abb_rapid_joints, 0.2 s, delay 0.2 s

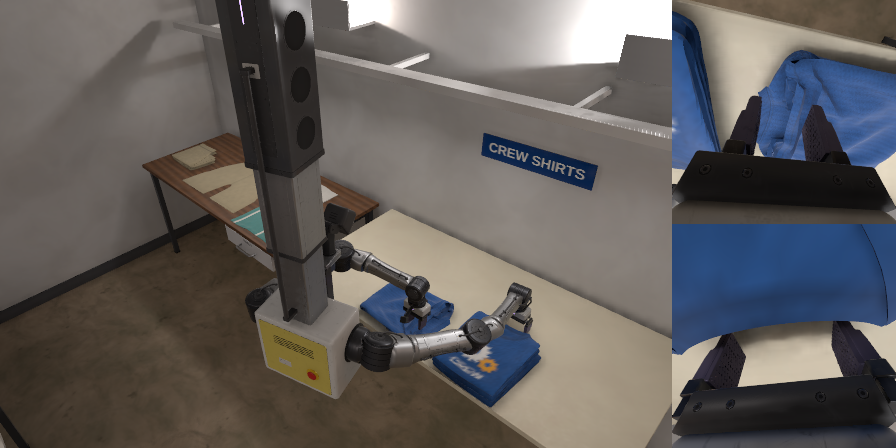R joints 68 41 -54 36 63 -84 6, 655 -548 24, 8 -2 -100, 28 96 0, 94. L joints 95 -16 -100 79 97 -80 78, 401 -220 114, 0 0 -100, 28 96 0, 46. Torso joints 252. Base. Camera -914 -742 1529, 70 46 -55, 51 -86 -7
T_ROB_R: MoveAbsJ [68.4,40.8,-53.7,35.6,62.9,-84.0,5.9], vmax, fine, tool0;
T_ROB_R: g_MoveTo 94.0;
T_ROB_L: MoveAbsJ [95.4,-15.8,-99.6,79.0,97.1,-80.2,77.6], vmax, fine, tool0;
T_ROB_L: g_MoveTo 46.0;
Set_torso [252.0];
Set_base [0.0,0.0,0.0];

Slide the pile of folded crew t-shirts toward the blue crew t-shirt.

T_ROB_R: MoveAbsJ [68.1,40.6,-53.7,35.1,62.8,-83.4,5.5], vmax, fine, tool0;
Set_base [0.1,0.0,0.0];
